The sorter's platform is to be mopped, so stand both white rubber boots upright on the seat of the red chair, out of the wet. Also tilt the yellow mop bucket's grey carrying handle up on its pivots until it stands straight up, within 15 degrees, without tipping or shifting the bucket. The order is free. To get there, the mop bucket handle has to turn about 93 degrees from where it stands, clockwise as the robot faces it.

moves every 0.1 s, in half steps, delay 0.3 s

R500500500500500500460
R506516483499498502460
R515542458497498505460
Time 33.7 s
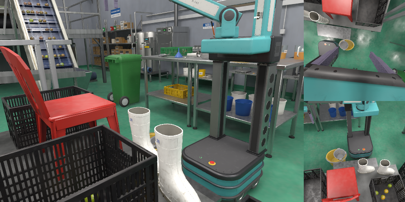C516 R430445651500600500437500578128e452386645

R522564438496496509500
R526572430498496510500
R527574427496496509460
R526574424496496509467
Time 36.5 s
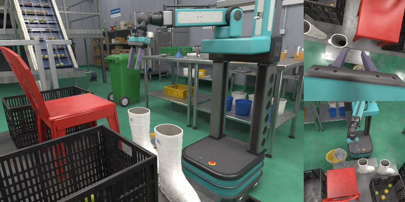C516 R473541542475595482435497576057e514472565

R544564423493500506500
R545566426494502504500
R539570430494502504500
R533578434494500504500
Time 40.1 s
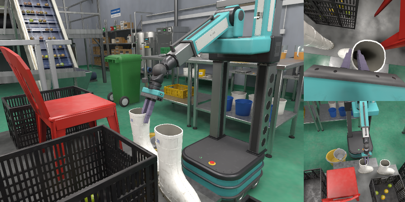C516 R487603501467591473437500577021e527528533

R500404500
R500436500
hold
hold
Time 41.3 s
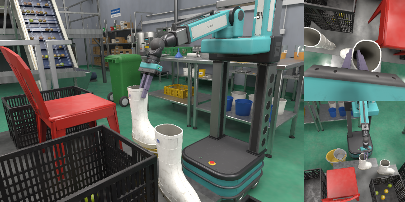C516 R484568507467591474437499577018e528500537

R473414558
R471414557
R469414556
R466414555499500502500
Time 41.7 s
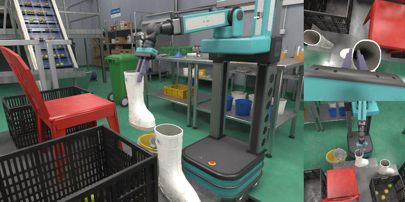C516 R479550519468591474436500577018e524485548

R461416555
R457418555499498502500
R452422555
R442426548
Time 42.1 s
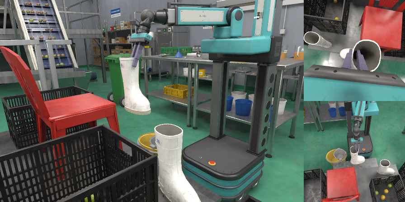C516 R472532531468591473436501577018e519470558

R432434543
R418446535
R409456526499500502500
R401464518
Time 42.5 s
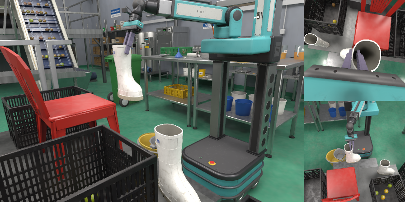C516 R461516543469591473435501576018e509456567

R399474513
R398480510
R397482508
R396486505
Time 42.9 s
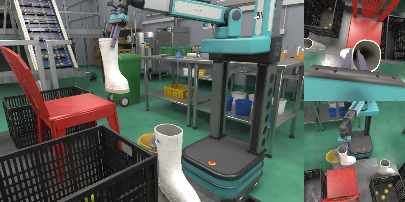C516 R441507548469591472435501576018e490448572

R397494503
R404512502
R418530502
R445544501500500500500
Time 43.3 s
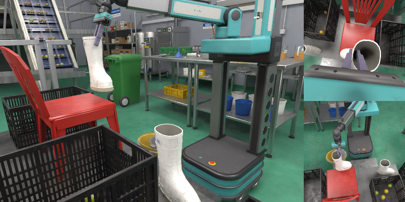C516 R418505549469591473435501576018e467445573

R471548502
R490542502
R497532501
R500514500
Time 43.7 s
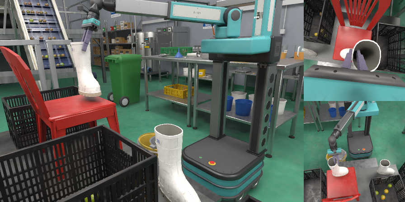C516 R402513549468591472435501576018e450451573

R502500501
hold
hold
hold
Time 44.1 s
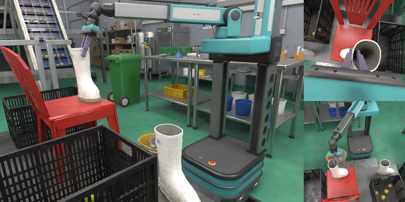C516 R401520549469591472435501576018e448458573

hold
hold
hold
R502494501
hold
hold
hold
R502498501500500500538
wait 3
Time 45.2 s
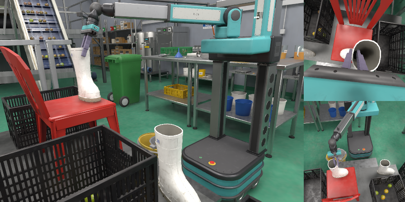C516 R401520549469591472435501576018e448457573

R500502500
hold
R504490502
R508466506
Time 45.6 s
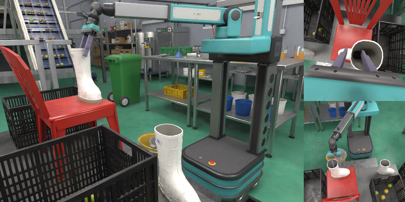C516 R402519550468591472435501576056e448457573

R513446510
R514432513
R516428514
R516424514
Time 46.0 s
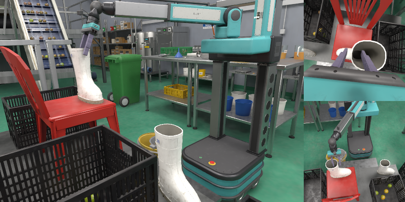C516 R402516550469591472435501576056e449455573

R513442510
R506472505
hold
hold
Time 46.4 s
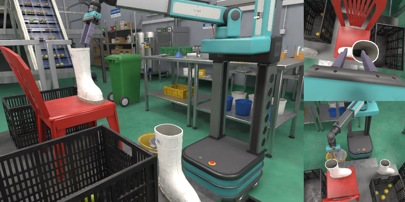C516 R406501553468591472435501576056e452441576

hold
hold
hold
R498502499
